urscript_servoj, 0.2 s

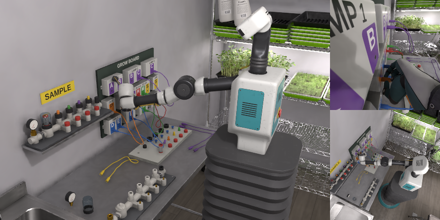R joints 72 -13 3 -56 -72 145, 721 -205 221, 58 -13 -81, -23 -97 0, 0, tips 11 37 105, 18 57 109, 7 45 62, -10 44 55, -22 42 51. Torso joints 457. Base. Camera -263 1279 975, 41 -82 -40, -90 -44 0
servoj([1.2522, -0.2264, 0.0546, -0.9814, -1.2557, 2.5279])
rq_move(255)
set_thumb([0.011, 0.037, 0.105])
set_index([0.018, 0.057, 0.109])
set_middle([0.007, 0.045, 0.062])
set_ring([-0.010, 0.044, 0.055])
set_little([-0.022, 0.042, 0.051])
set_torso([0.457])
set_base([0.000, 0.000, 0.0000])

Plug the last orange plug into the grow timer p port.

servoj([1.2581, -0.2265, 0.0592, -0.9861, -1.2461, 2.5299])
set_thumb([0.018, 0.046, 0.100])
set_index([0.021, 0.046, 0.100])
set_middle([0.007, 0.044, 0.067])
set_ring([-0.010, 0.043, 0.058])
set_little([-0.022, 0.041, 0.053])
set_base([0.000, 0.000, -0.0001])
